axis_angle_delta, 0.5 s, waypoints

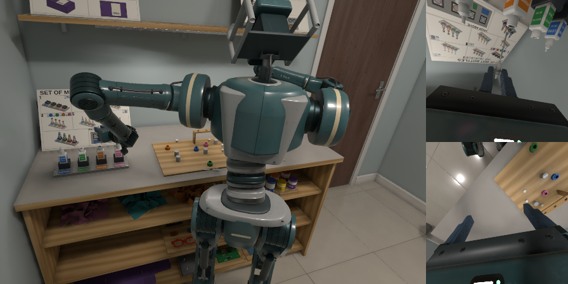R 416 3 256, 0 0 -100, 0 100 0, 110. L 165 650 183, 48 87 -14, -87 48 0, 17. Base. Camera -767 36 663, 89 11 -44, 17 -98 8

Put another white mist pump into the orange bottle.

right position: 0.0 0.0 0.0
left position: -0.4 0.5 -1.1; rotation: 0.94 -0.35 0.01 3.0; gripper: 1.4
base: 0.0 0.0 0.0
